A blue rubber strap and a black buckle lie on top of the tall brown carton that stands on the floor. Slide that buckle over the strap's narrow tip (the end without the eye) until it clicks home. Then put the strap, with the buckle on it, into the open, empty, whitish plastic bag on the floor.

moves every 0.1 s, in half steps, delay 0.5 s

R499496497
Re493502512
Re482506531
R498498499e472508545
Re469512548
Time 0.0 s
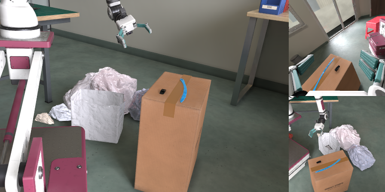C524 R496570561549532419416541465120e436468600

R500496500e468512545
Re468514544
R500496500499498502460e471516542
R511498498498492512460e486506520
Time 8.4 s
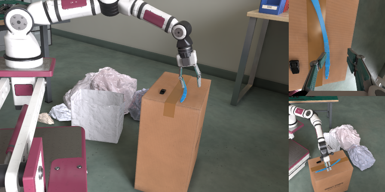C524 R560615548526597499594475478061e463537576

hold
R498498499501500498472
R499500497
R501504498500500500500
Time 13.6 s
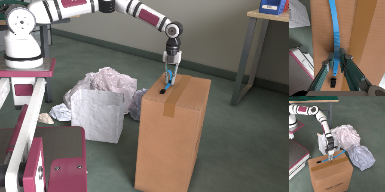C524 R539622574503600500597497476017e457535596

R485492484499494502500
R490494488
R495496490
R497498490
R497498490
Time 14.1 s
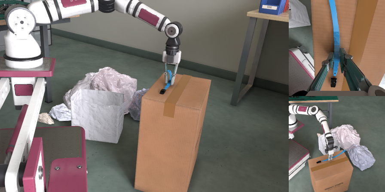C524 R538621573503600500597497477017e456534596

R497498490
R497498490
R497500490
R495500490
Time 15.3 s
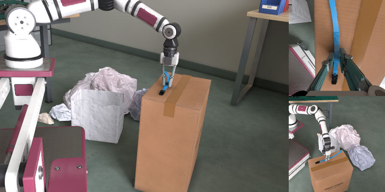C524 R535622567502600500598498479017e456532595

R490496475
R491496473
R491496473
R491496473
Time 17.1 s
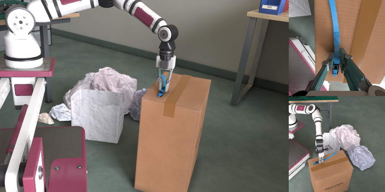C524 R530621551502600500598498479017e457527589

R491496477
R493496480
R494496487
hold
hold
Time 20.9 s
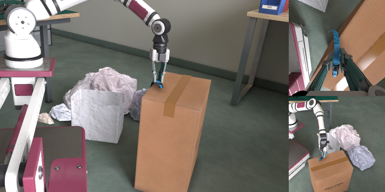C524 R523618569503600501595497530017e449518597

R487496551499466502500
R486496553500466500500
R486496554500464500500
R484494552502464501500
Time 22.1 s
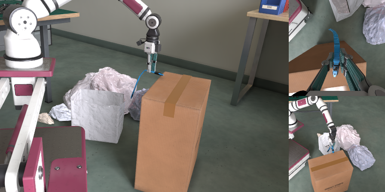C524 R514618605501600502544498590017e439512609

R500496500503498499500
hold
R499496497500500500500
R498498499
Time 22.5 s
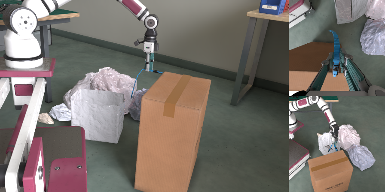C524 R512621614500600502524498597017e437513612

R496500499
R498502499
R503502497
R506504496
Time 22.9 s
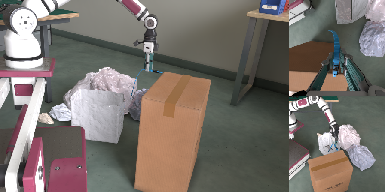C524 R511621615500600503522497597017e437513612

R506504496
R506502496
R506500496
R506498496e510504491
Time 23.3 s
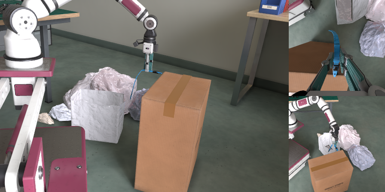C524 R511622615500600503522497598017e437513612

R508496497
R510494495500500500500
R508496495
R508496495
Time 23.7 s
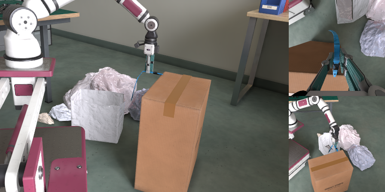C524 R513623614500600503522497597017e439515612

R510494495
R508496495
hold
R501496498
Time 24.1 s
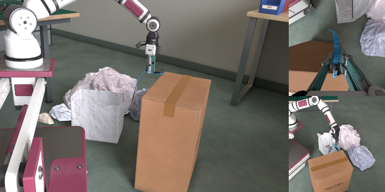C524 R515623613500600502522498598017e440516611

hold
hold
hold
R501496503
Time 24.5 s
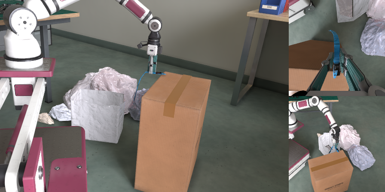C524 R517623613500600502522498597017e441517610

R502496505
R502496507
R500496504
R501492503
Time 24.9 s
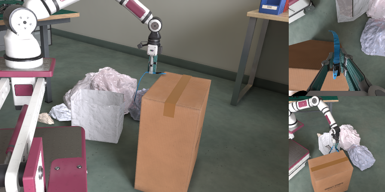C524 R517623613500600502522498598017e442517610

R499486502
R493480502
R487480501
R481486504
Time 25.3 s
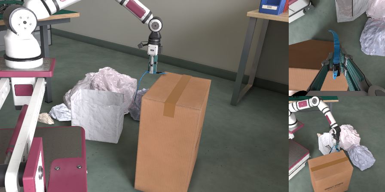C524 R517623614500600502522498598017e442518610

R476492506
R474496507
R476496508
R483496504
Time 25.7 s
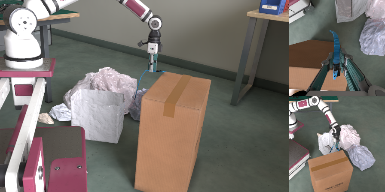C524 R516621615500600502522498598017e441517610

hold
hold
hold
R508466490500514500500
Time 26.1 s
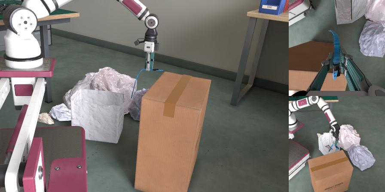C524 R512620616500600502522498598017e438513612

R516436480500530500500
R519422477500536500500
R519426479500538500500
R517428479500536500500
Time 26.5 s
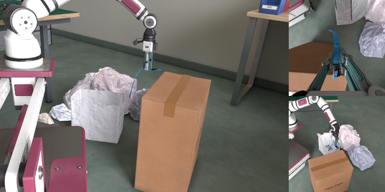C524 R510620616500600502522498598017e436512612

R517426477501538498500
R519428477501536498500
R519432477500536500500
R520438476502536501500
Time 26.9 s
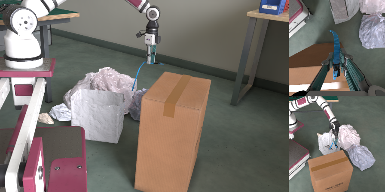C524 R514608613500600502542498591017e435509611

R523446474502536501500
R523458473500536500500
R524466471500536500500
R527474470501536498500
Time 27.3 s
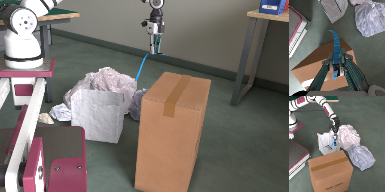C524 R518593609502600502566497575017e434505609

R527480468501536498500
R527486470500536500500
R527488468500538500500
R527492468500536500500
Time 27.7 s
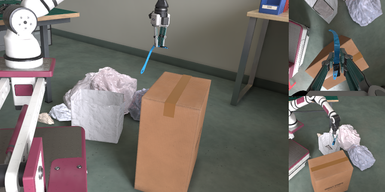C524 R523583603502600502584498554017e436505606

R528492466501536498500
R528494466501536498500
R527492468501536498500
R528494466500536500500
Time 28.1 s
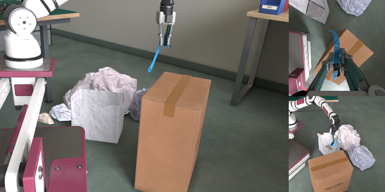C524 R529580597502600501596498529017e440508603

R528496466502536501500
R521506457503530499500
R509518448501522498500
R497530445500512500500
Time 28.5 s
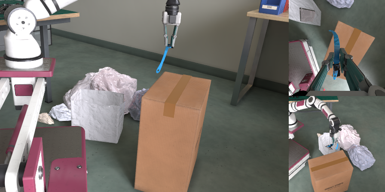C524 R536579590503600500600497502017e446513598

R487540444
R484544440
R484542442
R486548447
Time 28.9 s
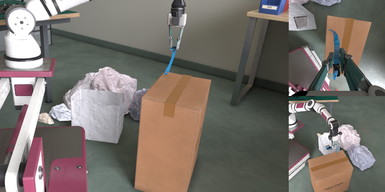C524 R541580581503600500597498477017e452518591

R487556455
R491562467
R493566478
R495572485
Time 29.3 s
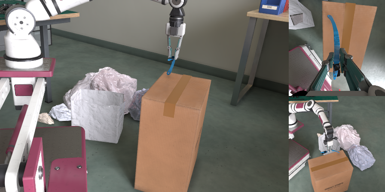C524 R539589569502600500597498474017e453519590

R495570490
R497556492
R498542495
R499530497
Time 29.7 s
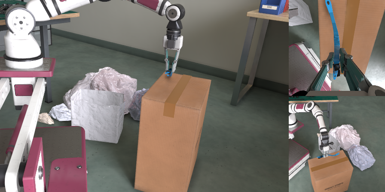C524 R536603560502600500597498474017e454521589

R501524498
R501512498
hold
hold
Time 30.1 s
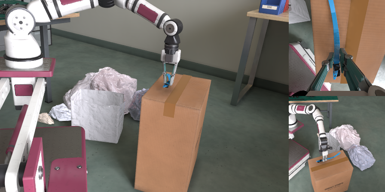C524 R536617559502600500597498474017e457527589

R498496499
hold
hold
hold
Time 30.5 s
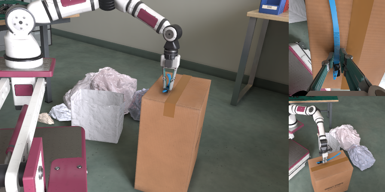C524 R536622558502600500597498474017e458531589

R499496497500500500513
hold
hold
R500496500
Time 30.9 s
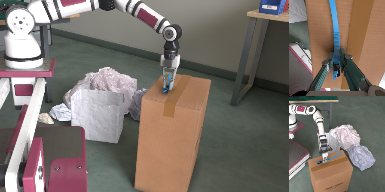C524 R536622559502600500597498474017e458531589

R500496500500500500520
R498492499
R495490490500502500500
R491490469500508500500
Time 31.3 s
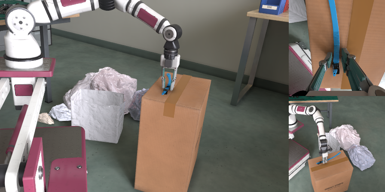C524 R536622558502600500597498474031e458530589

R485490449501514503500
R483490444501514503500
R484490453501512503500
R491492473
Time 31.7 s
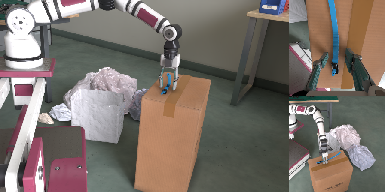C524 R535621558502600500596498474050e458530589

hold
hold
hold
hold
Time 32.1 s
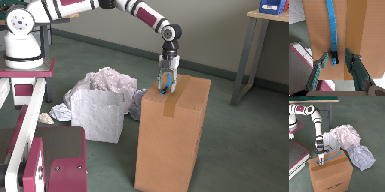C524 R533620548501600500594499465050e458529586

hold
hold
hold
hold
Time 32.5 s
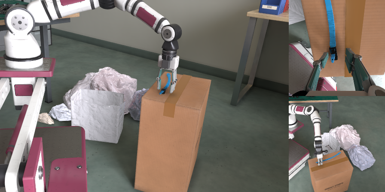C524 R532620546500600500593500464050e459528584

hold
hold
hold
hold
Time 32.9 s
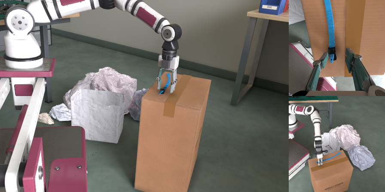C524 R532620546500600500593500464050e459528584

hold
hold
hold
hold
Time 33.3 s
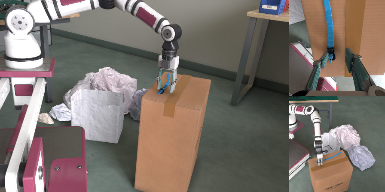C524 R532620546500600500593500464050e459528584

R489500502500504500495
R479506505500508500500
R485508505
R494508500
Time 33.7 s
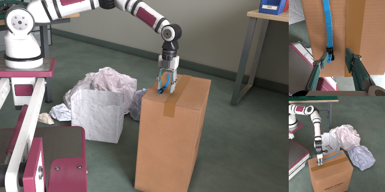C524 R532620546500600500593500464050e459528584

hold
R499506497500500500471
hold
hold
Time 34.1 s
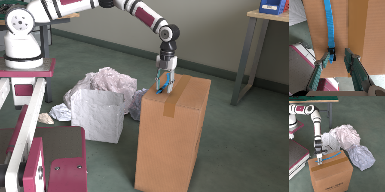C524 R529621547500600500592500460045e458527586

hold
R500504500
R502504505
R502504507498500499526
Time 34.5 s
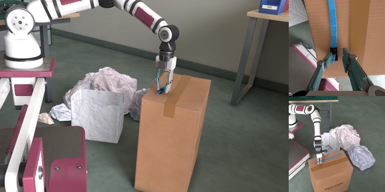C524 R529621548499600500592501461023e458527586

hold
hold
hold
R500502500
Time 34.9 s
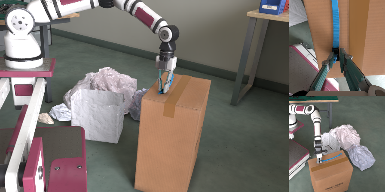C524 R529621548500600500592500460017e458528586

hold
R502492505500500500516
R509480521500496500500
R516474542500488500500
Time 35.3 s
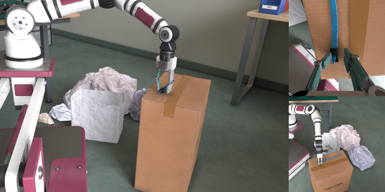C524 R530622548500600499592500460041e458528587

R522478560500482500500
R519488552500482500500
R510494525
hold
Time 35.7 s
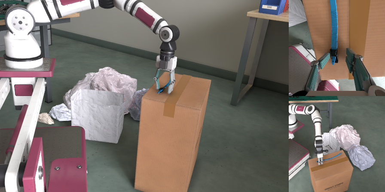C524 R530621550500600500592500461059e458528587

hold
hold
hold
hold
